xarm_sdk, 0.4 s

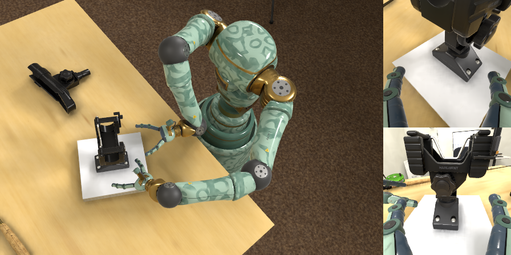R 469 14 129, 94 -33 0, -33 -94 0, 83, tips 0 -50 96, 0 49 97. L 566 66 109, 20 -85 -48, -97 -24 0, 83, tips 0 50 96, 0 -49 97. Camera 790 414 1113, -41 -30 -86, -76 64 14
right.set_servo_cartesian([468.7, 14.4, 129.3, 46.2, -89.8, 114.4])
right.set_gripper_position(850)
right.move_thumb(0.0, -49.5, 96.4)
right.move_index(0.0, 49.0, 96.9)
left.set_servo_cartesian([566.1, 66.4, 109.1, 179.6, -61.1, -76.0])
left.set_gripper_position(850)
left.move_thumb(0.0, 49.7, 96.4)
left.move_index(0.0, -49.3, 96.7)

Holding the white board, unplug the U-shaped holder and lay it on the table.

right.set_servo_cartesian([469.4, 14.4, 110.4, 40.1, -89.8, 120.5])
left.set_servo_cartesian([566.2, 65.9, 89.0, 179.6, -61.1, -76.0])
